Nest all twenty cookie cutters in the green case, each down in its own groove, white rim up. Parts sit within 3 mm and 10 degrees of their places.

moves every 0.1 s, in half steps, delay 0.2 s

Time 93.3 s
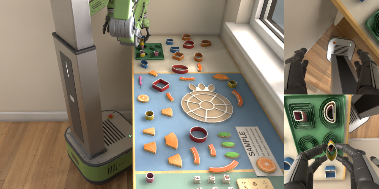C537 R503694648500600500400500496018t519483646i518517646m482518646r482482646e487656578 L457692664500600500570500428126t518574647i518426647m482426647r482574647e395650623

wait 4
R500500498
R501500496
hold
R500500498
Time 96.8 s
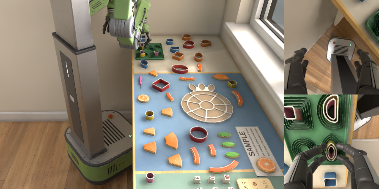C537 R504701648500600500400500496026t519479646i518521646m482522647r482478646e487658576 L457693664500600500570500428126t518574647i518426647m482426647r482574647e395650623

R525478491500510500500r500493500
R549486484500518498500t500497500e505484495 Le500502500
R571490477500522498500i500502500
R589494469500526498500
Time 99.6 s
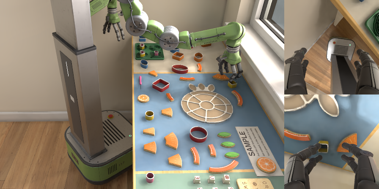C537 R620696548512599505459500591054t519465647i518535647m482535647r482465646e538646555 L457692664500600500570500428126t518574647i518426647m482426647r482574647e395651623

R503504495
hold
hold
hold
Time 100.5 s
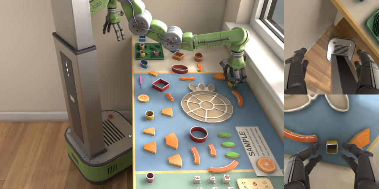C537 R623699545513599505464500593054t519465647i518535647m482535647r482465646e539646555 L457692664500600500570500428126t518574647i518426647m482426647r482574647e395650623

hold
hold
R498512500t500506500i500494500m500494500r500505500
R498526500t500511500i500489500m500489500r500511500
R496524501t500512500i500488500m500488500r500512500
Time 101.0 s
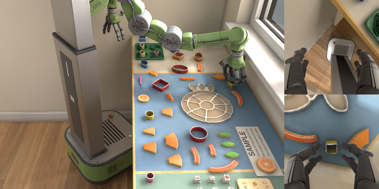C537 R622699545513599505464500593054t519465647i518535647m482535647r482465646e539646555 L457692664500600500570500428126t518574647i518426647m482426647r482574647e395650623

R498510502t500505500i500496500m500496500r500504500
Rt500504499i500495499m500495499r500505499
Rt500502500i500497500m500498500r500502500
hold
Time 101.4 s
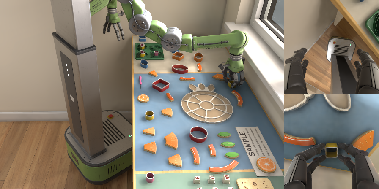C537 R622703545513599505464500593032t519476647i518525647m482524647r482475647e539647555 L457692664500600500570500428126t518574647i518426647m482426647r482574647e395650623

Rt500502499i500496499m500497499r500503499
Rt500503499i500495499m500495499r500504499
hold
R498494500
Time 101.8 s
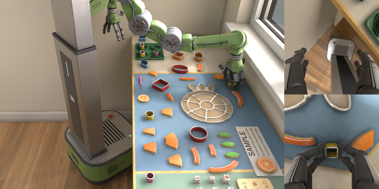C537 R622703545513599505464500593028t519478646i518522647m482522646r482478646e539647555 L457692664500600500570500428126t518574647i518426647m482426647r482574647e395650623

R496488499i500497499m500497499
R496474499
R495462503498500500500
R491460512
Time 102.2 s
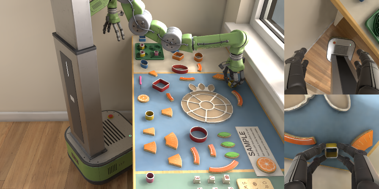C537 R622701545513599505464500593027t519478646i518521646m482521646r482478646e538647555 L457692664500600500570500428126t518574647i518426647m482426647r482574647e395651623

R484466525500502500500
R473476545500504500500
R463482563500506500500
R450488583500508500500
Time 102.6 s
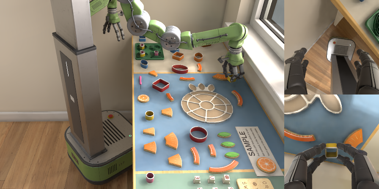C537 R619694550514599504465500594027t519478646i518521646m482521646r482478646e536647557 L457692664500600500570500428126t518574647i518426647m482426647r482574647e395650623

R441492595502508500500
R435498606502506502500
R433500614500506502500
R432500618500508500500
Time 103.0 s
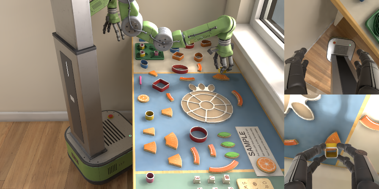C537 R608692569514599504471500596027t519478646i518521646m482521646r482478646e526653565 L457692664500600500570500428126t518574647i518426647m482426647r482574647e395650623

R430500619500508500500
R430498617502506502500
R430500615502506502500
R428500615502506500500
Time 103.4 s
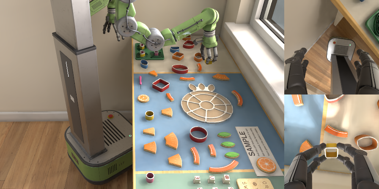C537 R594692594514599502476501597027t519479646i518521646m482521646r482478646e515656573 L457693664500600500570500428126t518574647i518426647m482426647r482574647e395650623

R427500614502506500500
R418498606500506502500
R408498596500508502500
R394500570502508500500
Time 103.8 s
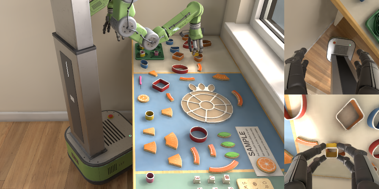C537 R578692618514599501480501598027t519479646i518521646m482521646r482478646e508658579 L457693664500600500570500428126t518574647i518426647m482426647r482574647e395650623

R379500544502506500500
R375500516502506500500
R379498499502506502500
R392500489500506502500
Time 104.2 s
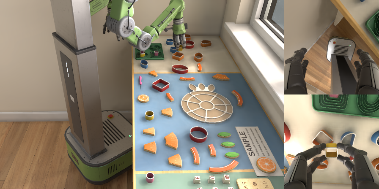C537 R554692629515599501486501599027t519479646i518521646m482521646r482478646e496661577 L457693664500600500570500428126t518574647i518426647m482426647r482574647e395650623

R407500487500506502500
R421502488500508502500
R436502492502508502500
R452500493500506502500
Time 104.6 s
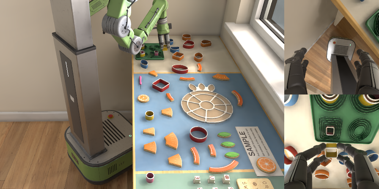C537 R534692626515599501491501600027t519479646i518521646m482521646r482478646e486662567 L457692664500600500570500428126t518574647i518426647m482426647r482574647e395650623

R464502494500506502500
R477504495500506502500
R484508496
R492508498
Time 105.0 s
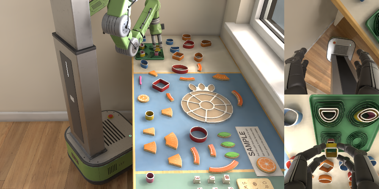C537 R525693625514599500496501600027t519479646i518521646m482521646r482478646e484662563 L457692664500600500570500428126t518574647i518426647m482426647r482574647e395650623

hold
R500502500502502500500
hold
R500500500500500500500
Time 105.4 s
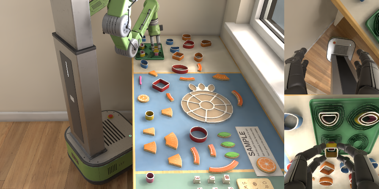C537 R525694625514599500496500600027t519479646i518521646m482521646r482478646e483663563 L457692664500600500570500428126t518574647i518426647m482426647r482574647e395650623

hold
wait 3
R500500498
R500502498
hold
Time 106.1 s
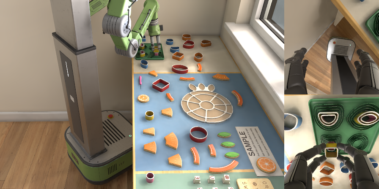C537 R525694625514599500496500600027t519479646i518521646m482521646r482478646e484663563 L457692664500600500570500428126t518574647i518426647m482426647r482574647e395650623

R500500498
hold
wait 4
R502508500
R502516500
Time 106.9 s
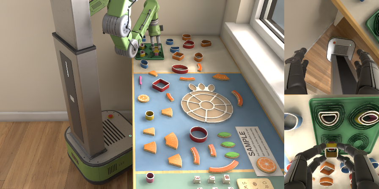C537 R525694625514599500496500600027t519479646i518521646m482521646r482478646e483663562 L457692664500600500570500428126t518574647i518426647m482426647r482574647e395650623

R502522500
R502524500
R500520500
R500514500
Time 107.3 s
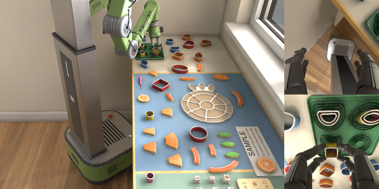C537 R525698625514599500496501600027t519479646i518521646m482521646r482478646e483666562 L457692664500600500570500428126t518574647i518426647m482426647r482574647e395650623

R498510498
R500506498
hold
hold
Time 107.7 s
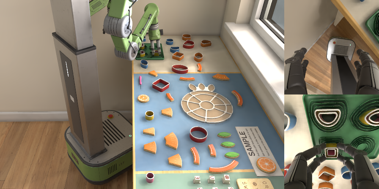C537 R525701625514599500496500600027t519479646i518521646m482521646r482478646e483667562 L457692664500600500570500428126t518574647i518426647m482426647r482574647e395650623

hold
R500502500t500501500i500498500m500499500r500502500
R500504500t500499500i500499500m500499500r500501500
Ri500501500m500501500r500499500
R498500500500498500500t500498500i500502500m500502500r500498500
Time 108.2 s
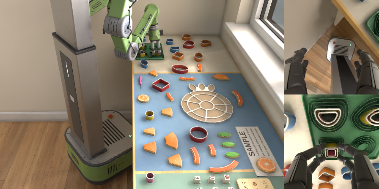C537 R525702625514599500497500600028t519478646i518521647m482522646r482477646e483667562 L457692664500600500570500428126t518574647i518426647m482426647r482574647e395651623

Rt500498500i500503500m500503500r500497500
R500494498t500497500i500503500m500503500r500497500
R500480498t500492500i500509500m500508500r500492500
R502470500t500487500i500513500m500513500r500487500
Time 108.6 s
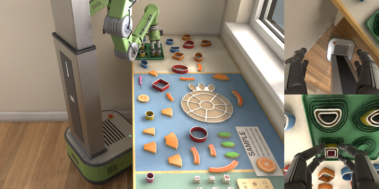C537 R525701625514599500496500600033t519475646i518524647m482524646r482475646e483667562 L457692664500600500570500428126t518574647i518426647m482426647r482574647e395651623

R511472507r500490500
R524478512499498504500i500507500
R544484522501498506500
R562490533500496508500r500499500
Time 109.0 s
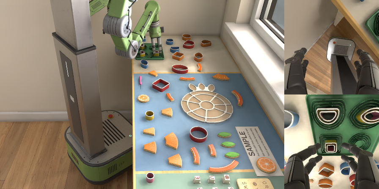C537 R527696626513599500495500600057t519463646i518536647m482536646r482464647e485664565 L457692664500600500570500428126t518574647i518426647m482426647r482574647e395651623

R580496543500496510500r500499500
R590496547500496510500
R586502544500496510500
R574508537500494508500
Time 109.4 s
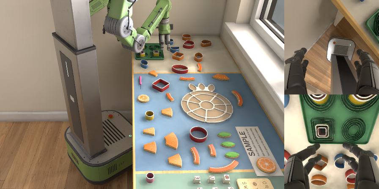C537 R543695635505600500493501600059t519462646i518537647m482537646r482463646e496661579 L457692664500600500570500428126t518574647i518426647m482426647r482574647e395651623

R551512526501496504500
R531514517502498502500
R515512507
R507506504
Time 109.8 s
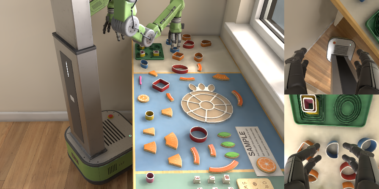C537 R555697641500600499490501599059t519462646i518537647m482537646r482463646e506659587 L457693664500600500570500428126t518574647i518426647m482426647r482574647e395651623

hold
hold
hold
hold
R499514496t500505500i500494500m500495500r500506500
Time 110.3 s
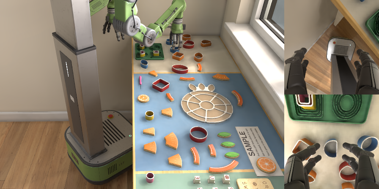C537 R556698642500600500490500599059t519462646i518537647m482537646r482463646e506659588 L457693664500600500570500428126t518574647i518426647m482426647r482574647e395650623

R501528496t500511500i500489500m500489500r500511500
R501524496t500512500i500488500m500488500r500512500
R498512498t500502500i500498500m500498500r500502500
Rt500503499i500494499m500495499r500505499
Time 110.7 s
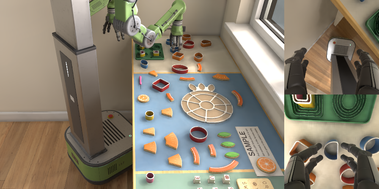C537 R556702641500600500490500599041t519472647i518528647m482529646r482471647e506661587 L457693664500600500570500428126t518574647i518426647m482426647r482574647e395651623

Rt500502500i500497500m500498500r500502500
Rt500504500i500495500m500496500r500505500
Rt500501500i500499500m500500501r500500501
Rt500501499i500496498m500497499r500504499
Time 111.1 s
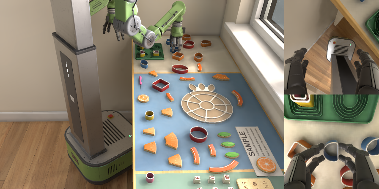C537 R556703641500600500490500599034t519475646i518525647m482526646r482474647e506661587 L457693664500600500570500428126t518574647i518426647m482426647r482574647e395650623

Ri500496499
R500496498t500503500i500495499m500495499r500505499
R500490498
R498476500
R496464499
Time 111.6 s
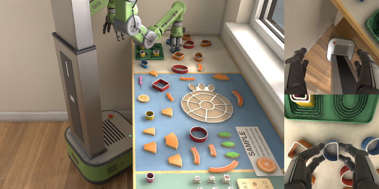C537 R556702641500600500490500599033t519475646i518524646m482525646r482475647e506661587 L457693664500600500570500428126t518574647i518426647m482426647r482574647e395651623

R487462495500492500500
R474468490500482502500
R451476483500470502500
R432482476500458500500
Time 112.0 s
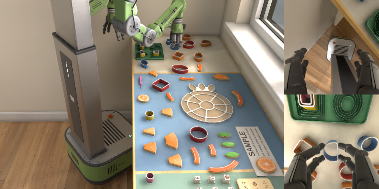C537 R555696641500600500486500599033t519475647i518524646m482525646r482475647e505658587 L457693664500600500570500428126t518574647i518426647m482426647r482574647e395651623

R411490469500444500500
R397496464500436500500
R392498461500432500500
R392500463500430502500
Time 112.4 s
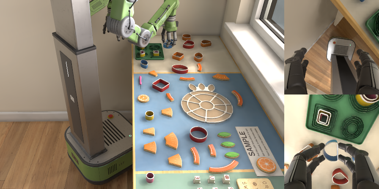C537 R539693636500600500454500589033t519475647i518524646m482525646r482475647e493657576 L457693664500600500570500428126t518574647i518426647m482426647r482574647e395650623

R399502467500430502500
R413502470498432502500
R428502475498432502500
R439502480500432502500
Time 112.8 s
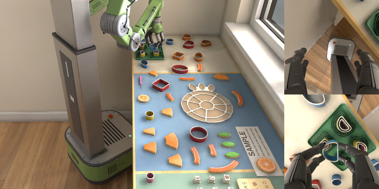C537 R518693628501600501417500556033t519475647i518524646m482525646r482475647e483656562 L457692664500600500570500428126t518574647i518426647m482426647r482574647e395650623

R454500485500440502500
R466500488500450502500
R477504493500462502500
R487506495500474502500
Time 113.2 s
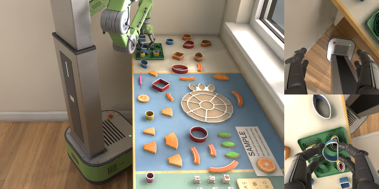C537 R506693624500600500401500513033t519475647i518524646m482525646r482475647e481654555 L457692664500600500570500428126t518574647i518426647m482426647r482574647e395650623

R493506496500488500500
R497506497500496500500
hold
R500500500
